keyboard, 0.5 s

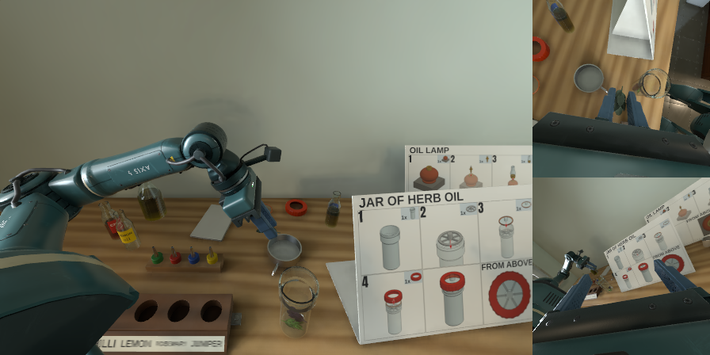R 503 190 -39, -39 7 92, 86 39 34, 110. L 8 296 309, 51 86 0, 0 0 -100, 21. Base. Head 30 30. Camera 499, 0 50 87, 100 0 0

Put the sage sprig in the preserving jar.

L> d23 f6 s65 e16 j2 x3
